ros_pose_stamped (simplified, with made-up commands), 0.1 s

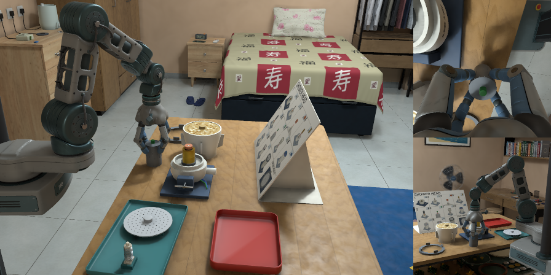R 425 220 71, 0 0 -100, -72 70 0, 47, tips 0 -32 156, 34 0 157, 0 34 157, -32 0 157. Base. Camera 554 -1037 675, 4 91 -41, 100 -4 1
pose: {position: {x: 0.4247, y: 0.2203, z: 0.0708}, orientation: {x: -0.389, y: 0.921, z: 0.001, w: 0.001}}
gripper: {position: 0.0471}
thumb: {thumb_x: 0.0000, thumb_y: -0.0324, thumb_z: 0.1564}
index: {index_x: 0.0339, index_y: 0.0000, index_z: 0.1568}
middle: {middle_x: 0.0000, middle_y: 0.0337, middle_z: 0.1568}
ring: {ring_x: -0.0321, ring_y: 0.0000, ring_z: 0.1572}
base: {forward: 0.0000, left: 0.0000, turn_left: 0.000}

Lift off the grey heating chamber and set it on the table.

pose: {position: {x: 0.4247, y: 0.2204, z: 0.0667}, orientation: {x: -0.389, y: 0.921, z: 0.001, w: 0.001}}
gripper: {position: 0.0323}
thumb: {thumb_x: 0.0000, thumb_y: -0.0194, thumb_z: 0.1514}
index: {index_x: 0.0108, index_y: 0.0010, index_z: 0.1478}
middle: {middle_x: 0.0000, middle_y: 0.0119, middle_z: 0.1475}
ring: {ring_x: -0.0092, ring_y: 0.0010, ring_z: 0.1472}
